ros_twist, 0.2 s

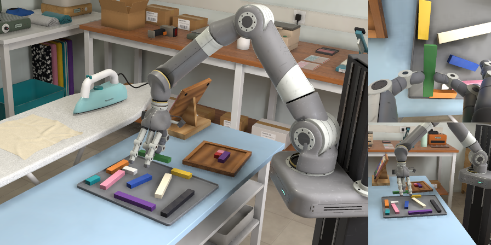R 515 -322 846, 8 11 -99, 53 83 14, 17, tips 0 -22 158, 30 111 167, 0 18 160, -30 111 168. Base. Camera 654 1381 1698, -13 -91 -39, -99 12 5

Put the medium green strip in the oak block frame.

twist: {linear: {x: -0.237, y: -0.038, z: 0.018}, angular: {x: 0.03, y: 0.01, z: -1.25}}
gripper: {position: 0.002}
thumb: {thumb_x: 0.000, thumb_y: 0.000, thumb_z: 0.000}
index: {index_x: 0.000, index_y: 0.000, index_z: 0.000}
middle: {middle_x: 0.000, middle_y: 0.000, middle_z: 0.000}
ring: {ring_x: 0.000, ring_y: 0.000, ring_z: 0.000}
cmd_vel: {linear: {x: 0.000, y: 0.000}, angular: {z: 0.00}}
